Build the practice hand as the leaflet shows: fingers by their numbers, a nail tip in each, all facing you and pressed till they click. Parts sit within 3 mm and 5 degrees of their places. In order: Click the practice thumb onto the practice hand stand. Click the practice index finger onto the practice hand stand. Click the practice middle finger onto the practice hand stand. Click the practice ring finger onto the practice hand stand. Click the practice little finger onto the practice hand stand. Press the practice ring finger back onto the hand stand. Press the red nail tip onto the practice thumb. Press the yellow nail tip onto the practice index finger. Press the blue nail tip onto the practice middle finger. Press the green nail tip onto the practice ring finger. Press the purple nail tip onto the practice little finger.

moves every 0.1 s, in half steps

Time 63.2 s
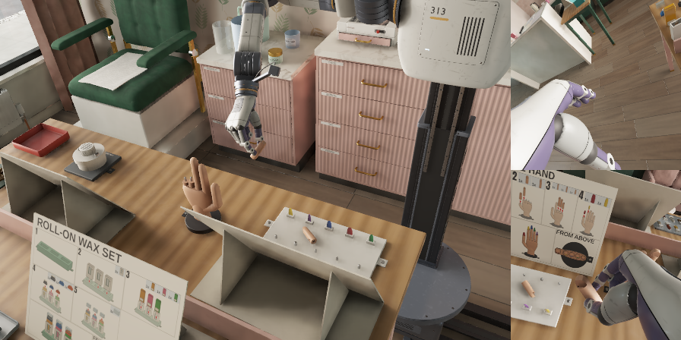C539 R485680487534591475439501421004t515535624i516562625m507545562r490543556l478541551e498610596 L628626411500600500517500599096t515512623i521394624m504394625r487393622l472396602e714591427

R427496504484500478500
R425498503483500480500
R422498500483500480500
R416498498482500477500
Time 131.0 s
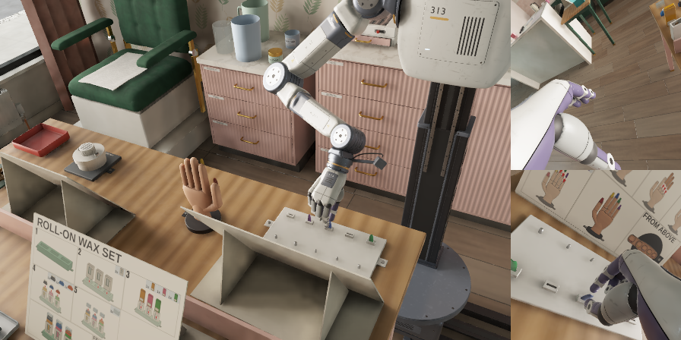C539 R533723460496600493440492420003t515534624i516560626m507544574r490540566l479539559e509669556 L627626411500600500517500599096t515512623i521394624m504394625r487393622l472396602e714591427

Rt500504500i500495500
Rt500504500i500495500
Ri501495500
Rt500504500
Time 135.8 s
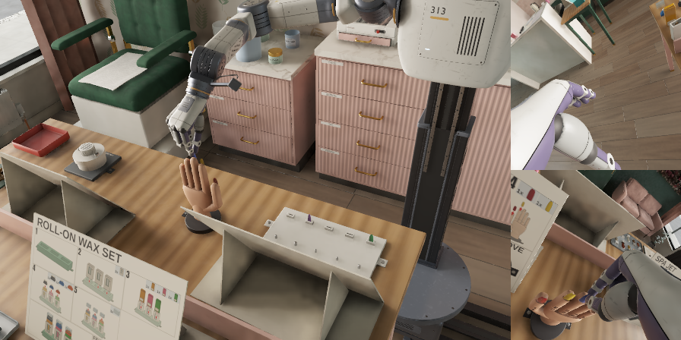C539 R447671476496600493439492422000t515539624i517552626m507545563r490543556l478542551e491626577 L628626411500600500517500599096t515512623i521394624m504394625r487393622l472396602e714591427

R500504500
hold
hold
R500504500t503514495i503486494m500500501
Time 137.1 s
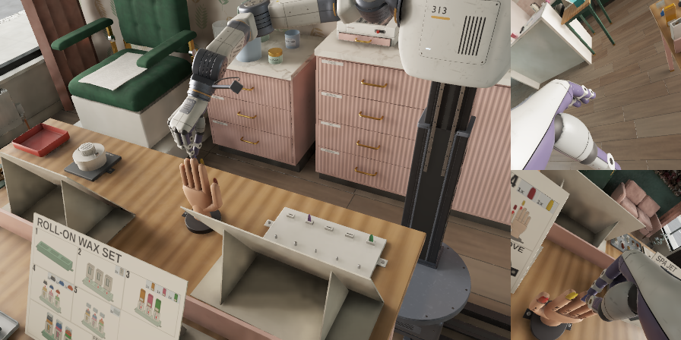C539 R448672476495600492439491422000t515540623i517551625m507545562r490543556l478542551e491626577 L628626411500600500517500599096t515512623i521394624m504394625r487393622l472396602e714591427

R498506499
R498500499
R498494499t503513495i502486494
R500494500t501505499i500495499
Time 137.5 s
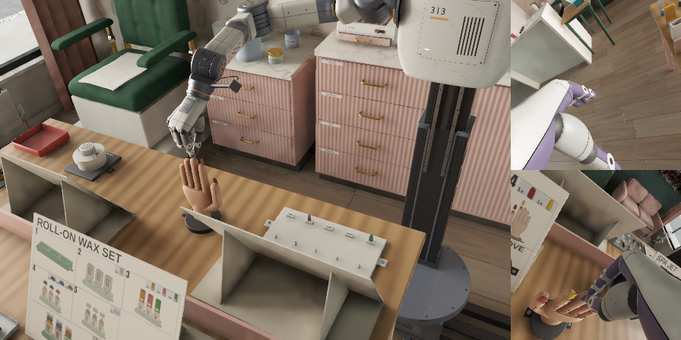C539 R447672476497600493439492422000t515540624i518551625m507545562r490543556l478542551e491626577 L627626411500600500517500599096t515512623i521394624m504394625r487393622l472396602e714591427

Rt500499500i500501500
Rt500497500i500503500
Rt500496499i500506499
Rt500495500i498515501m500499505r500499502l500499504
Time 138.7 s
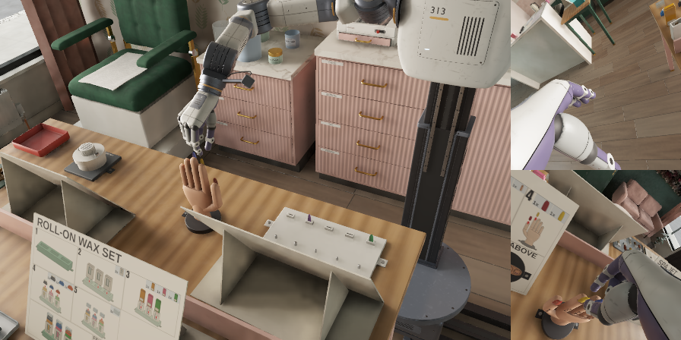C539 R458669473496600493438492422005t515533625i515561626m507543570r490541563l478540558e491625577 L628626411500600500517500599096t515512623i521394624m504394625r487393622l472396602e714591427

R595544472500498500500m500500502r500500502
R595546472m500500502
R593544473m500500502l500499501
R595544474r500499501
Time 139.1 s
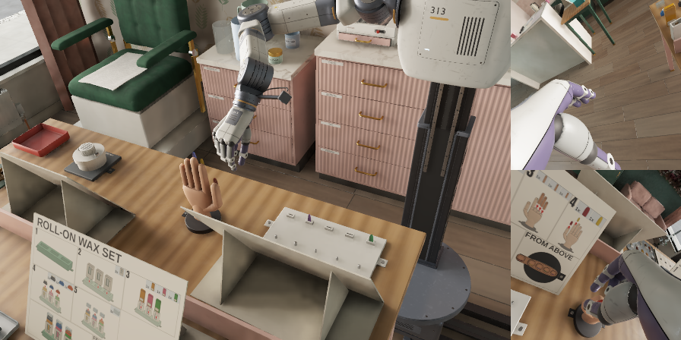C539 R478678467496600493439492421004t515533625i515561626m506543573r490541565l479540559e491631574 L627626411500600500517500599096t515512623i521394624m504394625r487393622l472396602e714591427

R595544474
R595544474
R595544472
R593544473e514554450
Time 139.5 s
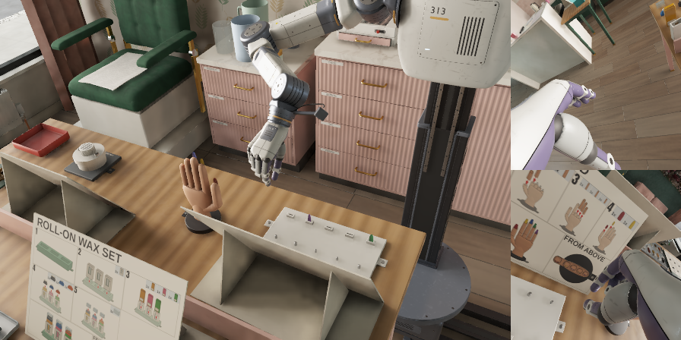C539 R499688462496600492439492421004t515533625i515561626m506543574r490540566l478539560e493643566 L627626411500600500517500599096t515512623i521394624m504394625r487393622l472396602e714591427

R593544473
R595544474
R595546474
R593546473
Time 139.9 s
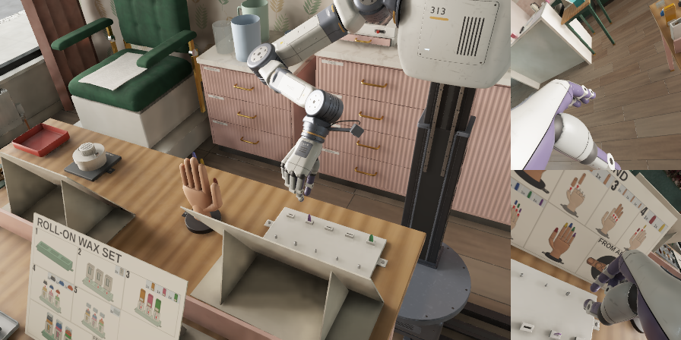C539 R519697456496600492439492421004t515533625i515561626m506543574r490540566l478539560e499656555 L627626411500600500517500599096t515512623i521394624m504394625r487393622l472396602e714591427

R595546474502498501500
R595544474e544554443
R592546475e547550444
R593548473e553550446
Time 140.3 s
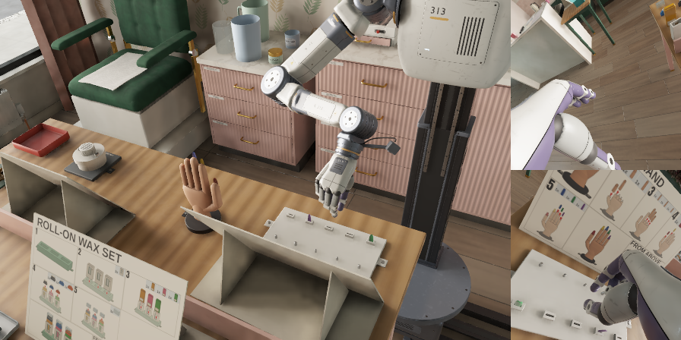C539 R539707450496600493440492421004t515533625i515561626m506543574r490540566l478539560e509668543 L627626411500600500517500599096t515512623i521394624m504394625r487393622l472396602e714591427

R590548474e558546451
R583548478e555540459
R569548482
R537546489
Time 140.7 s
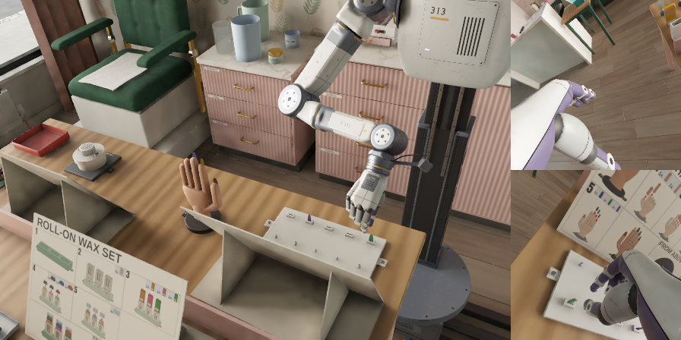C539 R555716446496600493440492421004t515533625i515561626m506543574r490540566l478539560e520677534 L628626411500600500517500599096t515512623i521394624m504394625r487393622l472396602e714591427

R514544496
R500528500
hold
hold
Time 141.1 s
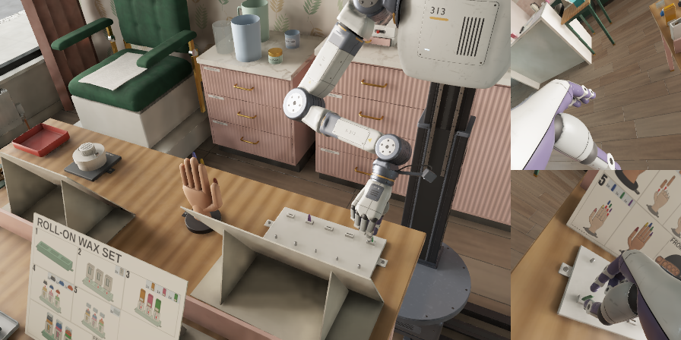C539 R558723445496600493440492421004t515533625i515561626m506543574r490540566l478539560e523679534 L627626411500600500517500599096t515512623i521394624m504394625r487393622l472396602e714591427

hold
R499498502501500498500
Rt500506500i501494500
hold
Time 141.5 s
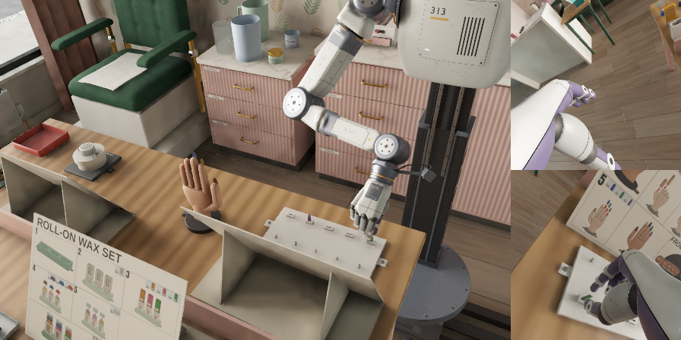C539 R558723445497600493440493421003t515534625i516560626m506543574r490540566l478539560e522679534 L628626411500600500517500599096t515512623i521394624m504394625r487393622l472396602e714591427

Rt500506500i501493500
Rt500505500i501493500
Ri500496499
Rt501506498i501493498r500500499l501500499
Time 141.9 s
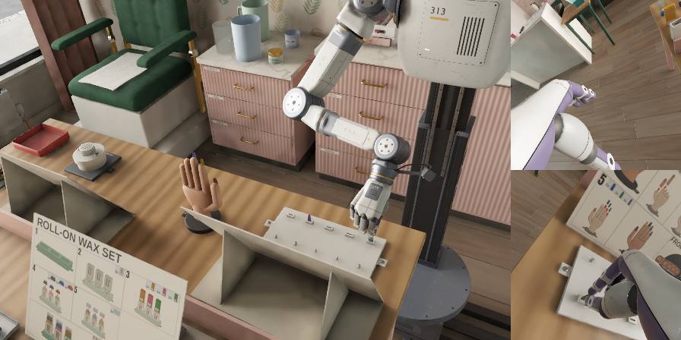C539 R558723445497600493440493421000t515539625i516553626m506543574r490540566l478539560e522679534 L628626411500600500517500599096t515512623i521394624m504394625r487393622l472396602e714591427

R500496500t501511496i501491496m500500497r500500497l501500497
R500474500t501513495
R493448502i501493497m500500497r500500497
R464438514t501512496m500500497r500500497l501501497e463472511
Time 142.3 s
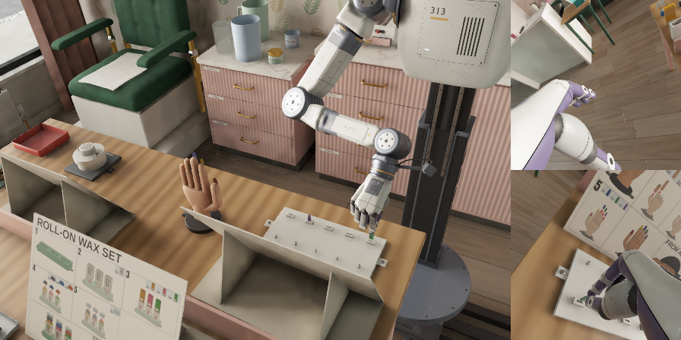C539 R557717446497600493440493421000t515538625i517551625m506543571r490540563l479539557e521678534 L627626411500600500517500599096t515512623i521394624m504394625r487393622l472396602e714591427

R430442528t502512496m500500497e443460534
R409448536m500500497r500500497e435452553
R404454537m500500497r500501497l500500498e437448560
R402456536
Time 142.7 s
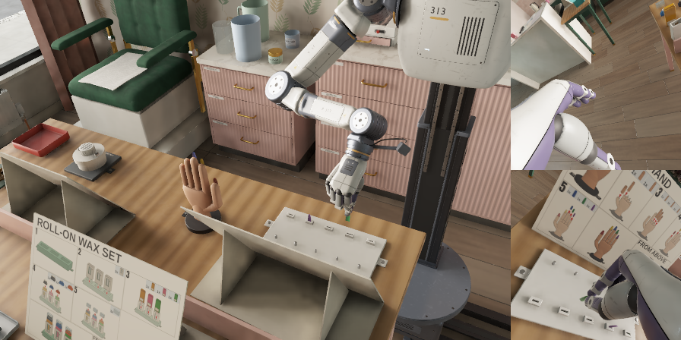C539 R540706452497600493440493421000t515538625i517550625m506543567r490540560l479540554e508668543 L627626411500600500517500599096t515512623i521394624m504394625r487393622l472396602e714591427

R405456535i501494498m500500497r500501497l500500498
R407458535
R404458537500502500500
R402458538m500501498r500501499l500501499
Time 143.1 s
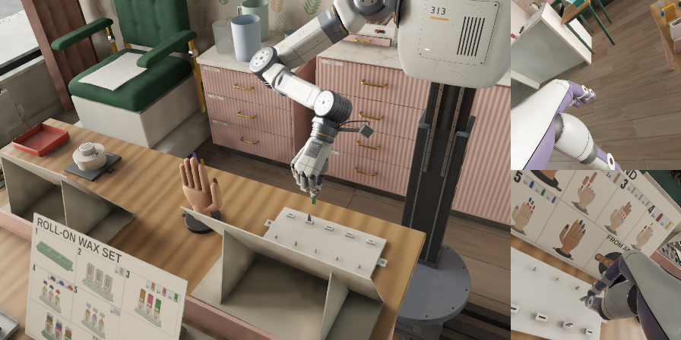C539 R520697460497600493439493421000t515538625i517550625m506543564r490541557l479540552e498655558 L628626411500600500517500599096t515512623i521394624m504394625r487393622l472396602e714591427

R404460537e467420563
R402458536e474420561
R405458535m500501499r499501499l500501499e484426558
R402458536
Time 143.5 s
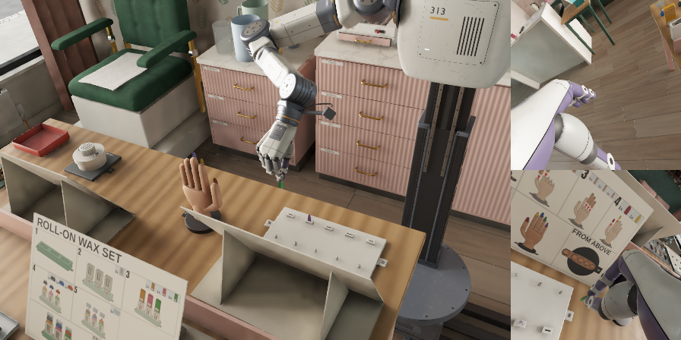C539 R499688468497600494439493421000t515538625i517551625m506545563r490542556l478541551e493638571 L627626411500600500517500599096t515512623i521394624m504394625r487393622l472396602e714591427

R404460537
R402460536500502500500
R405460535
R403460534
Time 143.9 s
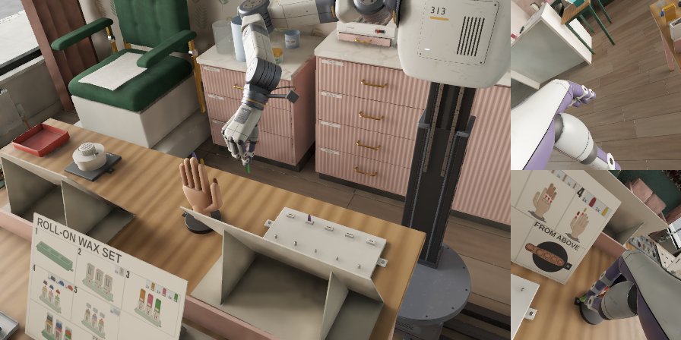C539 R478679475497600494439493421000t515538625i517551625m506545562r490542556l478541551e492625581 L627626411500600500517500599096t515512623i521394624m504394625r487393622l472396602e714591427

R402460536
R403460534
R404460532
R406464525
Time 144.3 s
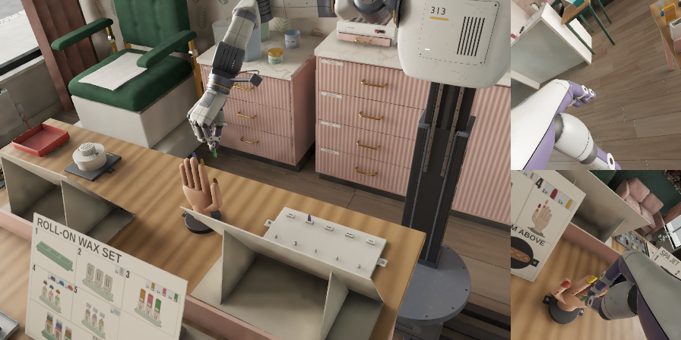C539 R457670482497600494438493421000t515538625i517551625m506545562r490542556l478541551e493618585 L628626411500600500517500599096t515512623i521394624m504394625r487393622l472396602e714591427

R414474512
R439492487
R462508467
R484510472
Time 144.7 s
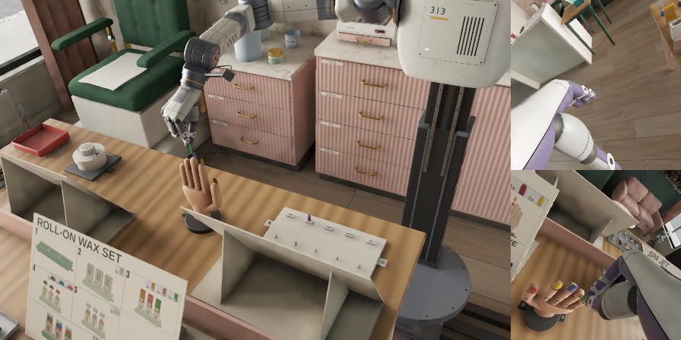C539 R443668481497600493439493421000t515538625i517551625m506545562r490542556l478541551e492623579 L627626411500600500517500599096t515512623i521394624m504394625r487393622l472396602e714591427

R495504488
hold
hold
Rt503513496i501495498r500501500
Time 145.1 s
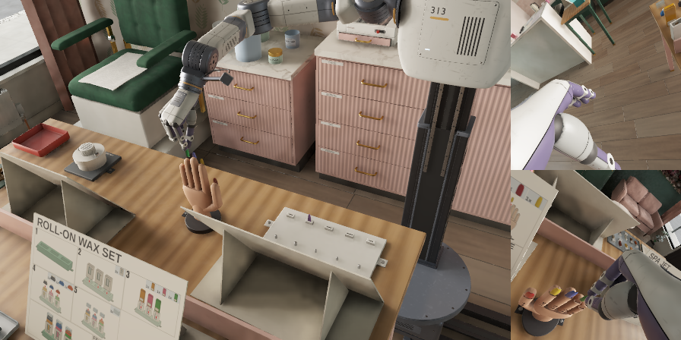C539 R443668479497600494438493422000t515539625i517551625m506545562r490542556l478541551e491625578 L628626411500600500517500599096t515512623i521394624m504394625r487393622l472396602e714591427

R501500498500502500500
R499502497503502499500
R497506495505500497500
R497508495505500497500
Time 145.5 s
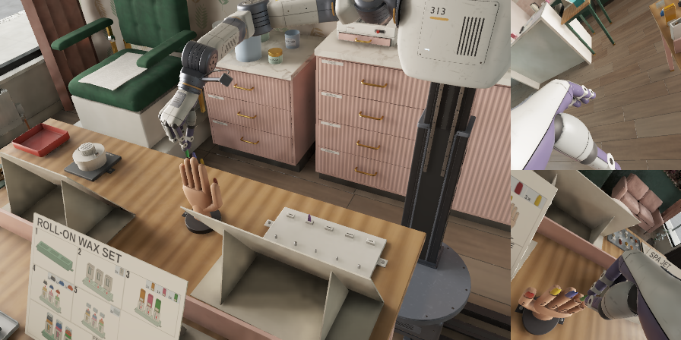C539 R443669479498600495438495422000t515539625i517551625m506545562r490543556l478541551e491625577 L627626411500600500517500599096t515512623i521394624m504394625r487393622l472396602e714591427

R499510497
R499512497
R499512497
R499510497
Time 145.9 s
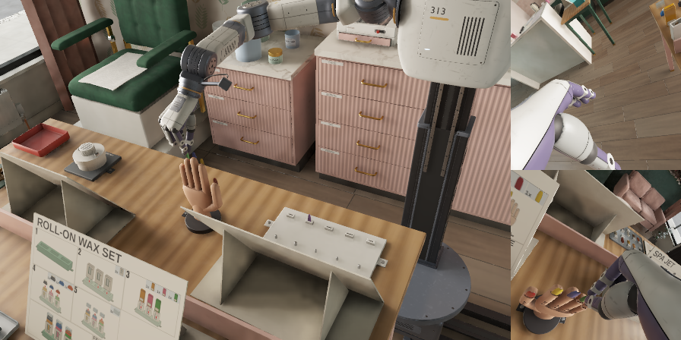C539 R442671478498600496438496422000t515539625i517551625m506545562r490543556l478541551e491627575 L627626411500600500517500599096t515512623i521394624m504394625r487393622l472396602e714591427

R499510497
R500510500
R500510500
R499510502
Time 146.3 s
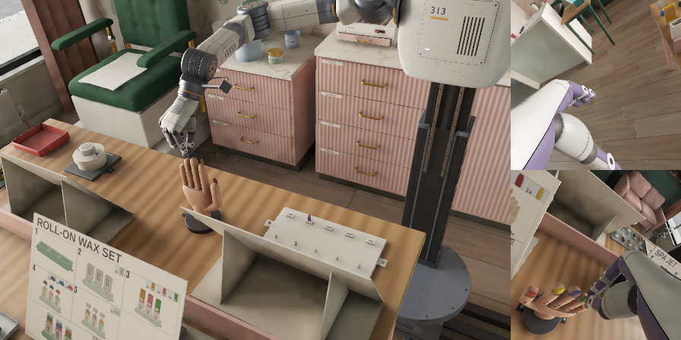C539 R442673478498600497438496422000t515539625i517551625m506545562r490543556l478541551e491627575 L628626411500600500517500599096t515512623i521394624m504394625r487393622l472396602e714591427

hold
hold
hold
R501508498t503519492i502490495m500500501l500500501
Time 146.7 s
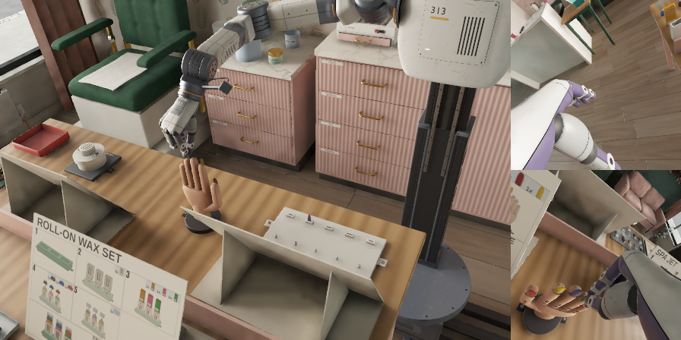C539 R442673478498600496438496422000t515539625i517551625m506545562r490543556l478541551e491627575 L628626411500600500517500599096t515512623i521394624m504394625r487393622l472396602e714591427

R500512500t503522491i502487494
R500516500i502487494
R498522499l501500500
R498524499
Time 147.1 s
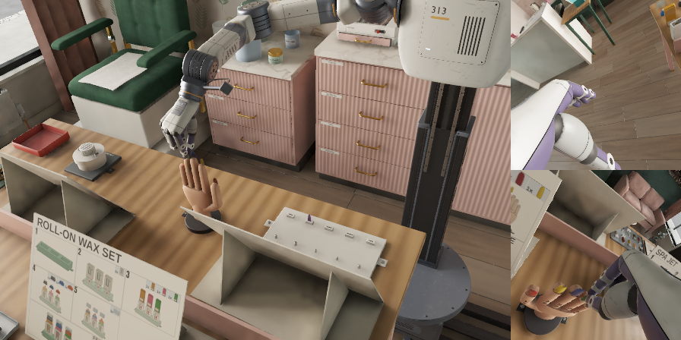C539 R443674479498600496438495422000t515540624i517552625m506545563r490543556l478542551e491628575 L628626411500600500517500599096t515512623i521394624m504394625r487393622l472396602e714591427

R499526497
R497526497
Rt505518492i503483493m500500499
Rt503517493i504482492
hold
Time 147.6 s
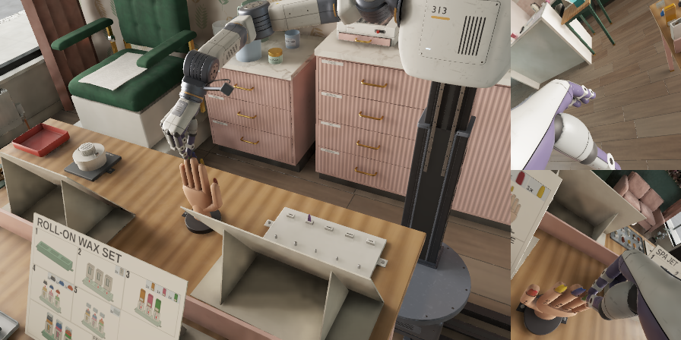C539 R443674479497600495438495422000t514541624i516552625m506545563r490543556l478542551e491628575 L628626411500600500517500599096t515512623i521394624m504394625r487393622l472396602e714591427

hold
R496516499
R498508499
R496502499
R497496497t502513495i502487495
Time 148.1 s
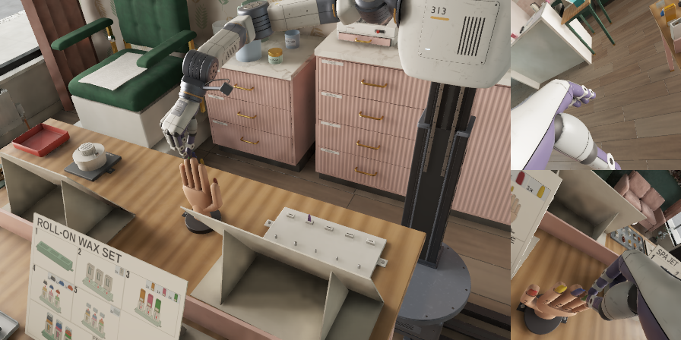C539 R442674479498600496438496422000t514541624i516552625m506545562r490543556l478542551e491628575 L628626411500600500517500599096t515512623i521394624m504394625r487393622l472396602e714591427

R499496497t501505499i501496499
Rt500499500i500501500
Rt500498500i500503500
Rt500496499i499505499
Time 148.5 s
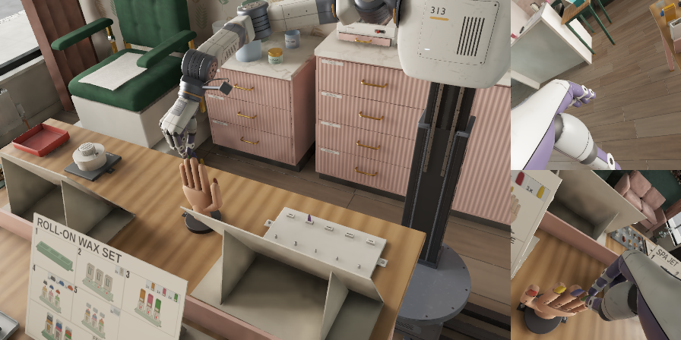C539 R442674478498600497438496422000t514538625i516553626m506545562r490543556l478542551e491628575 L628626411500600500517500599096t515512623i521394624m504394625r487393622l472396602e714591427

Rt501495500i499508500m500499505r500498503l500500503
Rt501494499m500499504r500497504l500499503
Rt501496500m500499508r500499505l501498506
R502496501t500499500m500500504r500499503l501498505
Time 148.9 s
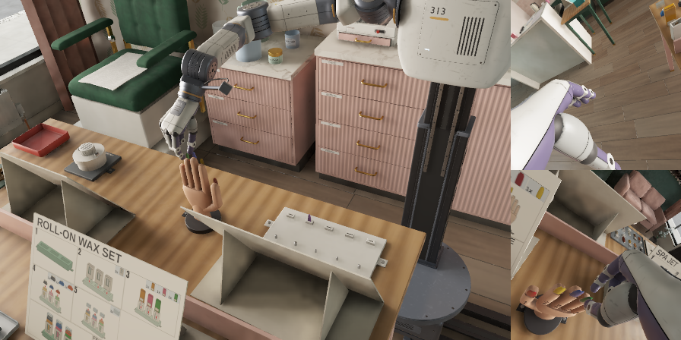C539 R442674478498600496438496422006t515532624i516561625m506544567r490541560l478540554e491628575 L627626411500600500517500599096t515512623i521394624m504394625r487393622l472396602e714591427

R511474499m500501504l500500503
R528454496m500500502r500500502l500500502
R564462491t500501500m500500502r500500502l500500502
R597484485499498502500m500500502
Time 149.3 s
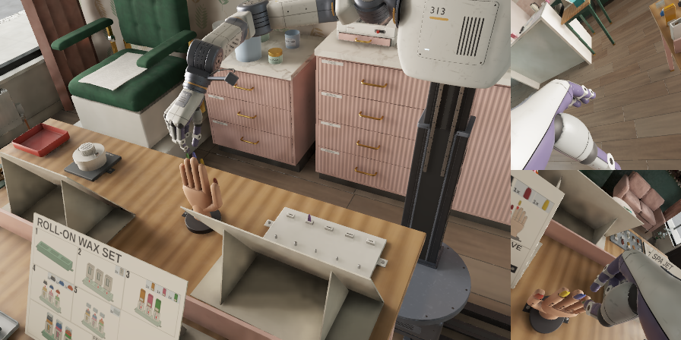C539 R449667477498600496438496422006t515532624i516561625m506544572r490541563l478540558e491625577 L627626411500600500517500599096t515512623i521394624m504394625r487393622l472396602e714591427

R612502483m500500502r500500502
R617514483r500500502
R609528482498500499500r500500502e501506498
R606544484m500499501e500514494
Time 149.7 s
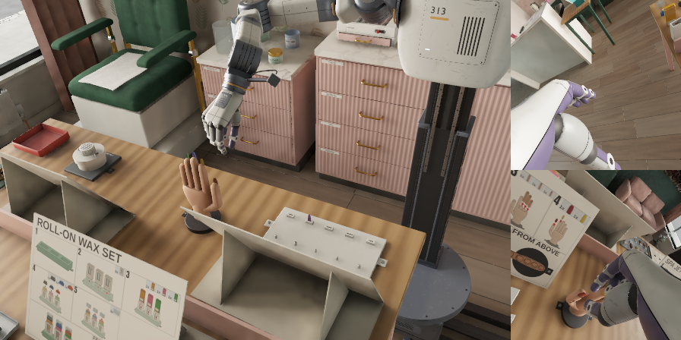C539 R470668474497600496438495422005t515533624i516561625m506544573r490540565l478539559e492625579 L628626411500600500517500599096t515512623i521394624m504394625r487393622l472396602e714591427

R598556483498498499500
R591568485
R586578488
R580582488
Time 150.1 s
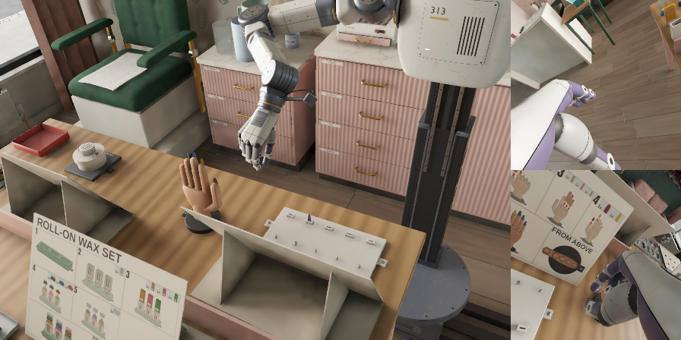C539 R493683471497600495439494421005t515533624i516561625m506543574r490540566l478539559e492633575 L628626411500600500517500599096t515512623i521394624m504394625r487393622l472396602e714591427

R578586487
R573588488497498501500
R573590490
R568590490e526566472
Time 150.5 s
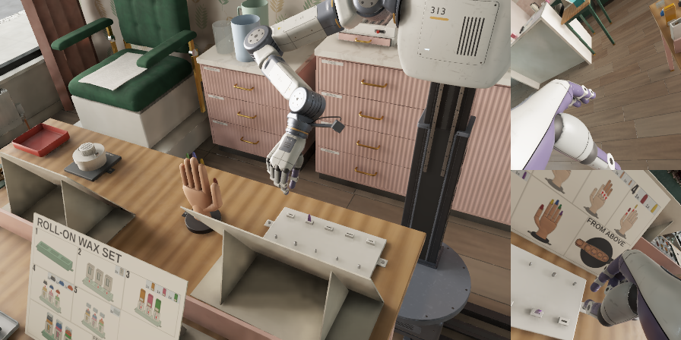C539 R509702468496600493440493421005t515533624i516561625m506543574r490540566l478539559e496648569 L627626411500600500517500599096t515512623i521394624m504394625r487393622l472396602e714591427

R564588491
R555584492
R533570496
R511552499
